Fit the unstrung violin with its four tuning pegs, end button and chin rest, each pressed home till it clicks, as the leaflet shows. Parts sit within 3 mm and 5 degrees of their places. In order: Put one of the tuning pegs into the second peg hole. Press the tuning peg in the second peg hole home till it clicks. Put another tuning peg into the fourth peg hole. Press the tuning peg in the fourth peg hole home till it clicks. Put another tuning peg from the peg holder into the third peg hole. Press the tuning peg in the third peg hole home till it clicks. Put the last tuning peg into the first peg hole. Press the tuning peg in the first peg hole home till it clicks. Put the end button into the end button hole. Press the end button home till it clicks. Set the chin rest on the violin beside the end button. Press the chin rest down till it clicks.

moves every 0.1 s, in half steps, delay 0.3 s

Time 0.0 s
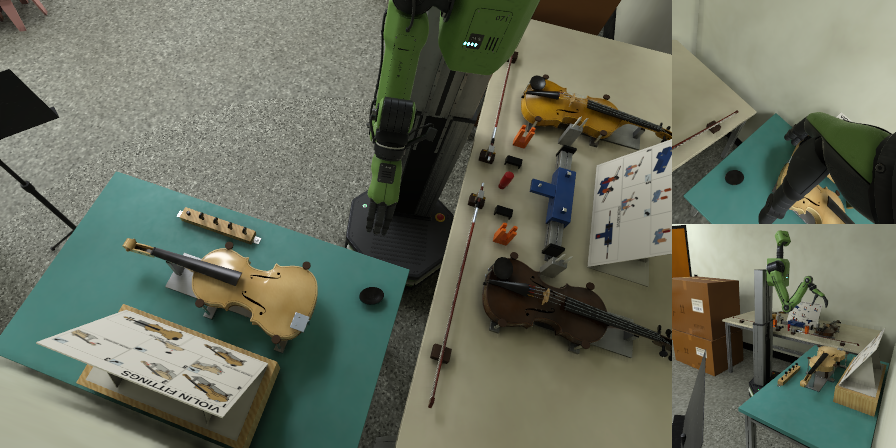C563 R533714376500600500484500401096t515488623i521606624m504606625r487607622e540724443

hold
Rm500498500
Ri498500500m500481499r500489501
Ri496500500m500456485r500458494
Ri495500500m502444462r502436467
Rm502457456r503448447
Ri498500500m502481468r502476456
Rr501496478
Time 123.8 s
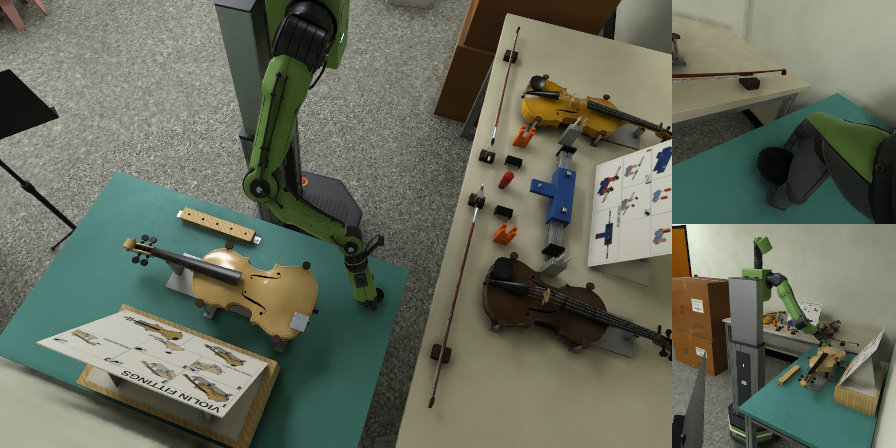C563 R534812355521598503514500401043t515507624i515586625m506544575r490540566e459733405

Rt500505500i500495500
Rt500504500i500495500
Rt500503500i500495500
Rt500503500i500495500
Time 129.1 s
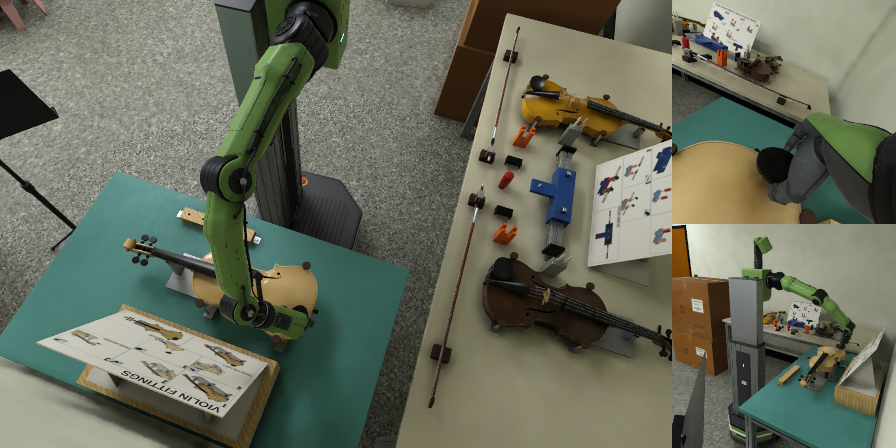C563 R481779327508597521594499466032t515514624i515578625m506545563r490542556e449686376

hold
R500502502498500500500
R502504502t501512499i501489499r500501500
Rt500504500i500496500r500501500
Rt500499500i500501500r500499500
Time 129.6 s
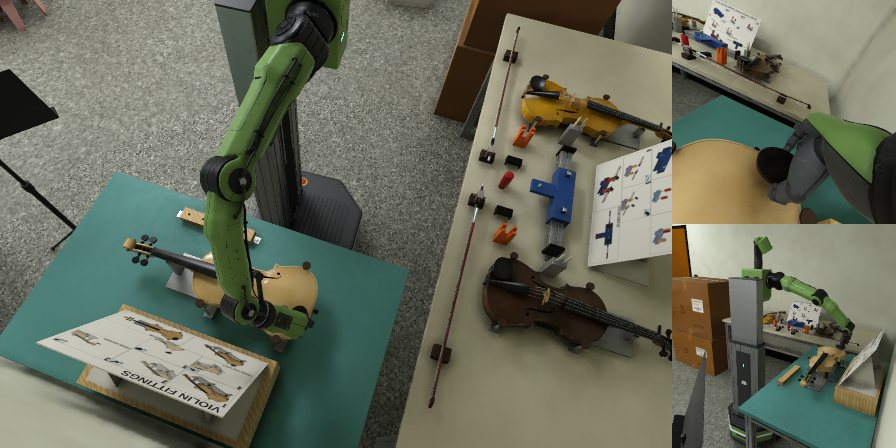C563 R481780327508598520594500466032t515514624i515578625m506545563r490542556e449686376

Rt500498500i500502500r500499500
R500498500t500497500i500503500
R498484500506500498500t500496500i500504500
R494470502510498497500i500504500m500499505r500499504
R482472505512498497500t500499500i500503500m500500506r500499506
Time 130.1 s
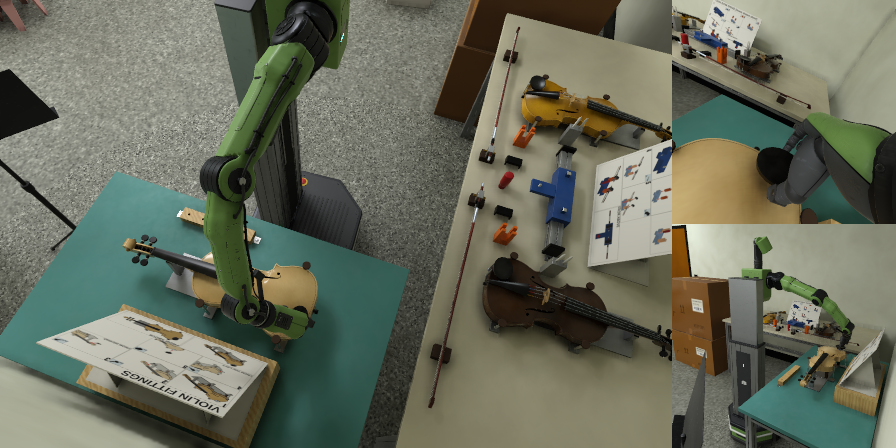C563 R481780327508598520594499466035t515512624i515579625m506545563r490542556e448686376

R467482511512498497500m500500506r500500507
R459494515m500500506r500499506
R461500515504500498500m500499505r500499504
R475508510r500499503
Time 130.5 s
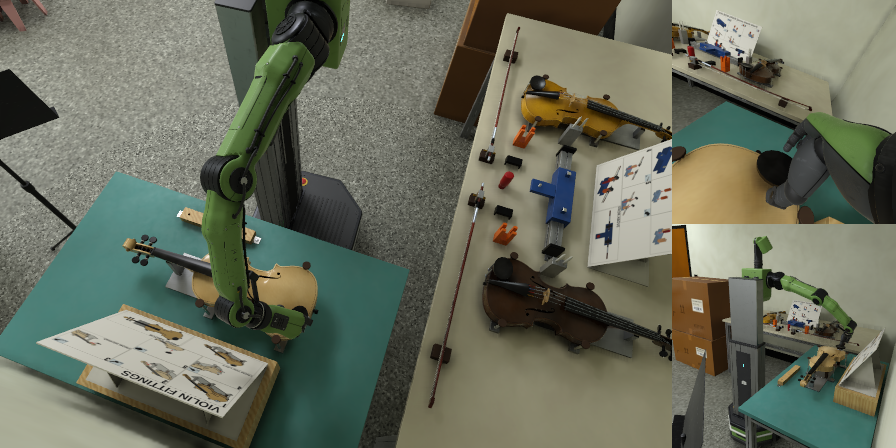C563 R480776328509596526594500467040t515509624i515583626m506544567r490541559e449685376

R492514505496502500500
R502516502494500502500
R502518502494500502500
R502524504494502504500
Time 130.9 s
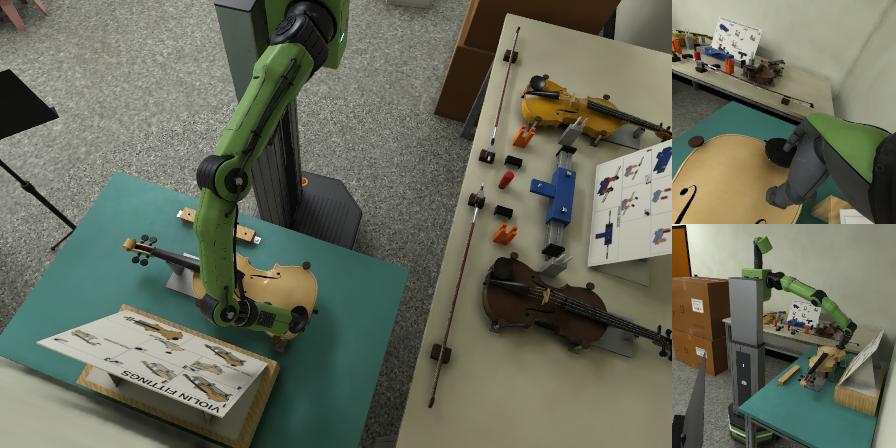C563 R472776330510595529594500467039t515509624i515584626m506543574r490540565e447687377

R500528504i500502500
R500528504500502506500
R500526502i499503501
hold
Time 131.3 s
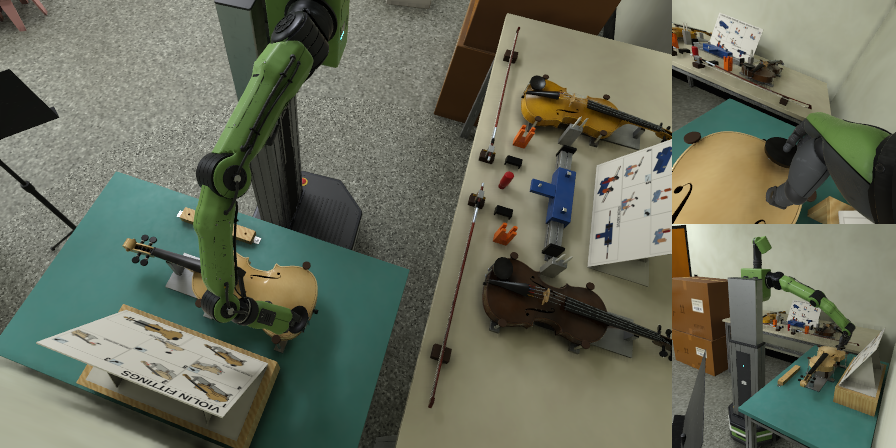C563 R472777330511597524594497467038t515509624i516582625m506543574r490540566e446688378

R500522502i498504502
R498508502510500507500i498505502
R498494502514498505500i498506502
R500494500i498506501
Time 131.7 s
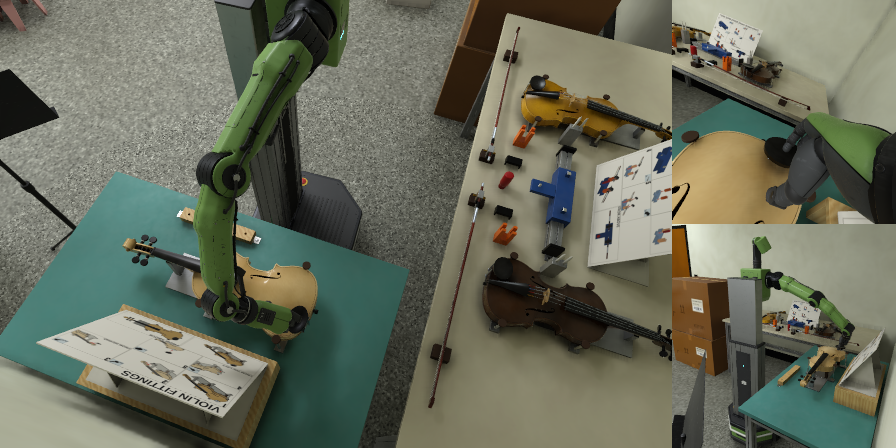C563 R473778330512597522594495467038t515509624i516582624m506543574r490540566e445689378

hold
Ri499502499
hold
Ri501498499
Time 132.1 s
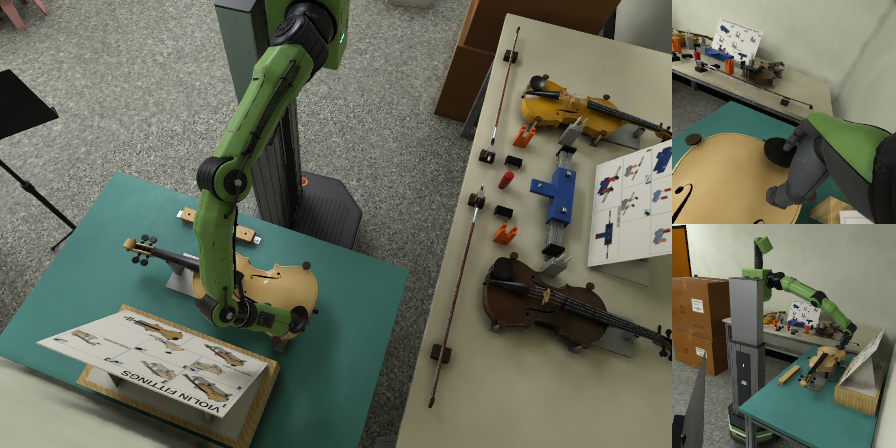C563 R472777330512595528595498468040t515509624i515586627m506543574r490540566e446688378

Ri501497500
R500490496502500500500t500490500i501508500
R499472492504498500500
R499452486506496498500
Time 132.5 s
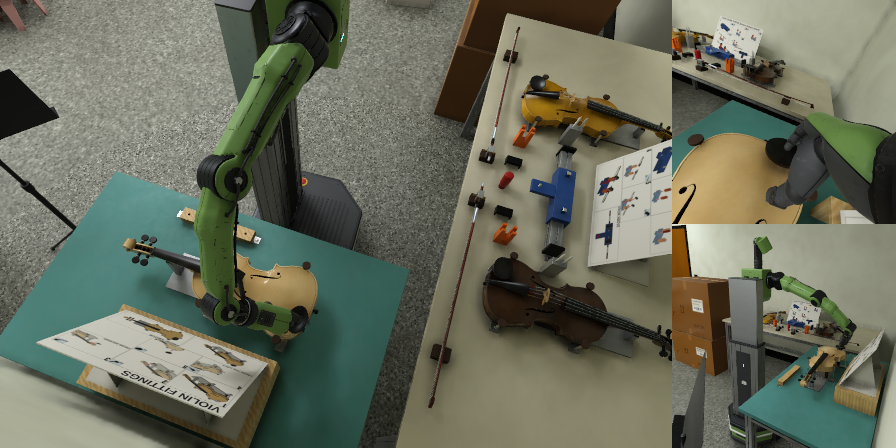C563 R472777330510595528595499468040t515509624i514586625m506543574r490540566e446687377

R498438478506496496500
R498436476506496496500
R498440480506496498500
R497448486
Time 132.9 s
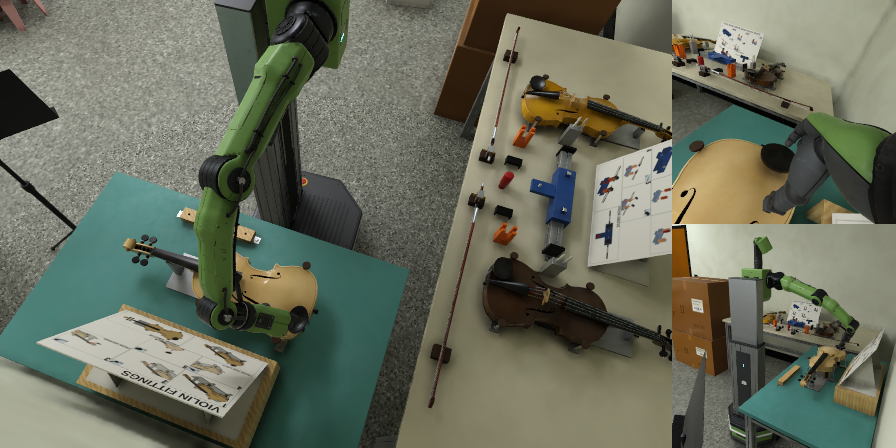C563 R472770328510594531595500470054t515500624i515594626m506543574r490540566e448686376

R497458488504498498500
R498474494
R500490498
hold
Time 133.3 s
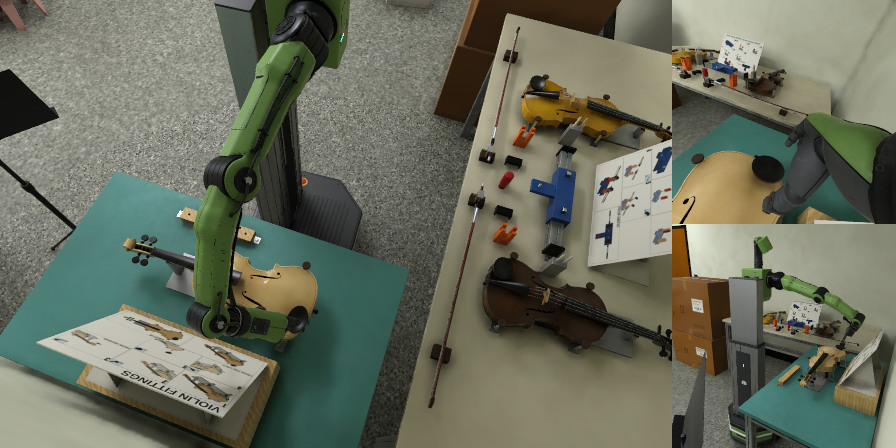C563 R471758324511593535596500472054t515500624i515595626m506543574r490540566e451683374

R500500502
hold
hold
hold
hold
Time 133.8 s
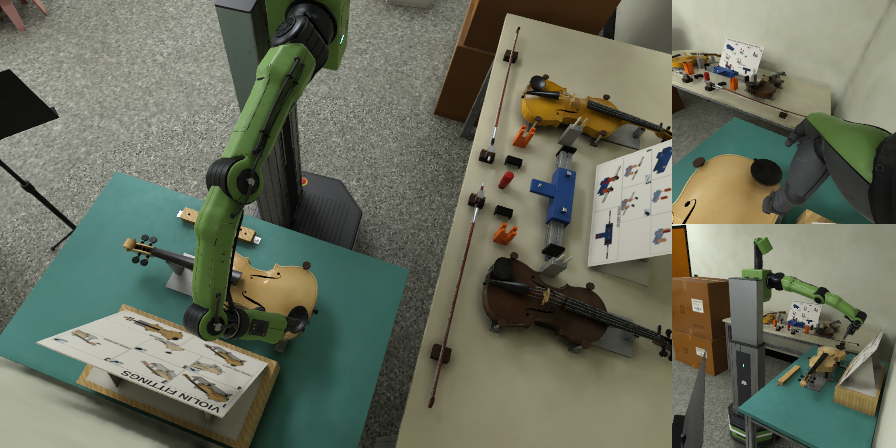C563 R471755323511593536596499472054t515500624i515595626m506543574r490540566e453683373

hold
hold
hold
hold
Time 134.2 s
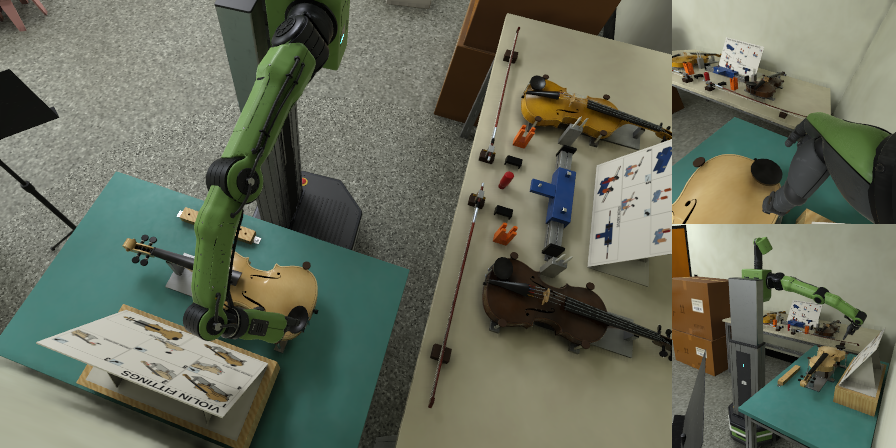C563 R471755323511593536596499472054t515500624i515595626m506543574r490540566e453683373

hold
hold
hold
hold
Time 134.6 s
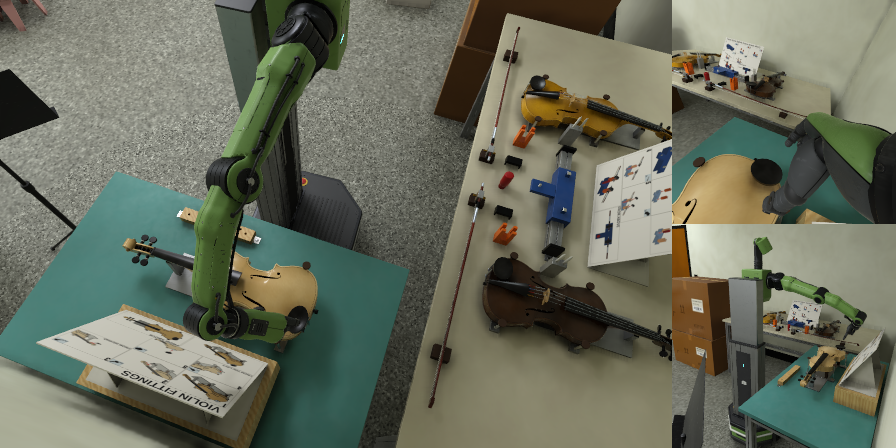C563 R471755323511593536596499472054t515500624i515595626m506543574r490540566e453683373

done
